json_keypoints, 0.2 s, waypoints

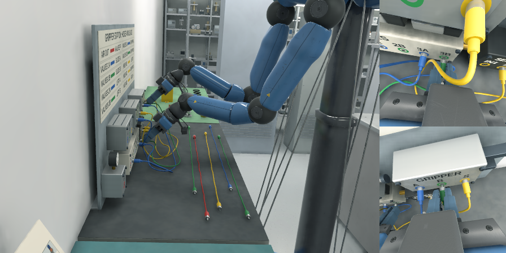R 614 -260 187, 70 1 -71, 0 -100 0, 11. L 614 -71 72, 71 0 -71, 0 -100 0, 11. Base. Camera 509 1245 529, -5 -96 -29, -100 4 5
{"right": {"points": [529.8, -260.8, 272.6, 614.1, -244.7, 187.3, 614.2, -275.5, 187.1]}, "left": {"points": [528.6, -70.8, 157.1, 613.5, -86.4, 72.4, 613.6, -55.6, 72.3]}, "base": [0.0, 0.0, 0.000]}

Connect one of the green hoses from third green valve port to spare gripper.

{"right": {"points": [540.9, -260.3, 271.6, 625.9, -250.6, 186.9, 625.8, -270.6, 186.9]}, "left": {"points": [540.3, -71.4, 157.7, 625.3, -81.6, 73.1, 625.3, -61.6, 73.1]}, "base": [-0.5, 0.1, 0.000]}
